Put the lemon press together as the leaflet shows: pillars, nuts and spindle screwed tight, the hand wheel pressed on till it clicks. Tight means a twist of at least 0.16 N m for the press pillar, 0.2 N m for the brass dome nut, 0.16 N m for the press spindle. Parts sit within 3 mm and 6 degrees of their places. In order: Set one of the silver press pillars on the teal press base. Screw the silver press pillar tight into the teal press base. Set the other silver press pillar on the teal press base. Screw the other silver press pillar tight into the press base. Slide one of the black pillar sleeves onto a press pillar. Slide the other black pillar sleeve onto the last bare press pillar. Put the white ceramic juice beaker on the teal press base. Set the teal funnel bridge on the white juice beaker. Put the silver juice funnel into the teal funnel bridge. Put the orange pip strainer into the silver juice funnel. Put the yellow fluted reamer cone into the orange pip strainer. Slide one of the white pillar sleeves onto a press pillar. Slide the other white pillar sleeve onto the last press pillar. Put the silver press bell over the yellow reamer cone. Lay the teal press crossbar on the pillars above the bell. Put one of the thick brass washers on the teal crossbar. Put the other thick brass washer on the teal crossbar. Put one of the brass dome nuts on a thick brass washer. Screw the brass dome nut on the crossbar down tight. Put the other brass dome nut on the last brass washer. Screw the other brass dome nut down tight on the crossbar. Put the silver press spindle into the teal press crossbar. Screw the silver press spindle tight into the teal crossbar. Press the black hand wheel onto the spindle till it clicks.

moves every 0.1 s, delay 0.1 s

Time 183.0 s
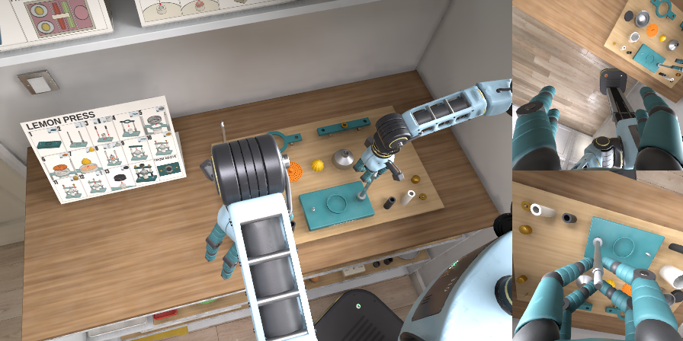C563 R580747378500600500413500451009t518488630i519513631m481507628r481494628e653670388 L496643296500600500573500569112t519566631i519434631m481434631r481566631e518625232

R493499491500433500500e489499501
R494500488500421500500e491498501
R496500487500417500500t500498500i500502500m500504501r500495501e493498501
R499500486500416500500i500502500m500506502r500493502e493498500
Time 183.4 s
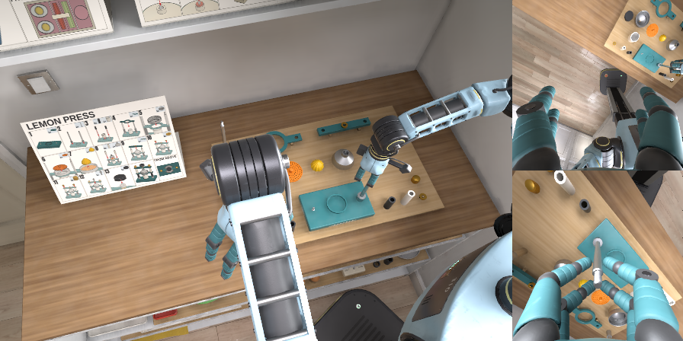C563 R578747375500600500462500408014t518485630i519515630m481510628r481490628e651670388 L496643296500600500573500569112t519566631i519434631m481434631r481566631e518624232

R501499486500416500500t500498501i500503501m500506503r500493503
R504499486500416500500t500498501m500505502r500495502
R507499487500416500500r500497501
R510500489500416500500i500501500m500502501r500498500e508500500
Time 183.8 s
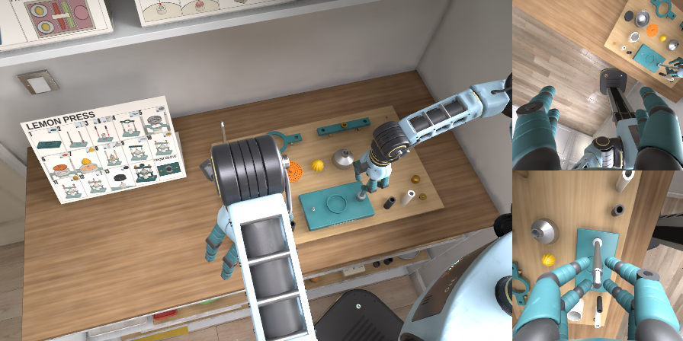C563 R578747371500600500548500412019t518482631i519518631m481516630r481484631e649669388 L496643296500600500573500569112t519566631i519434631m481434631r481566631e518625232

R512500492500416500500m500502501e508499499
R513500494500417500500r500499500e511499499
R514499497500417500500e514502499
R514499500500416500500e513501498
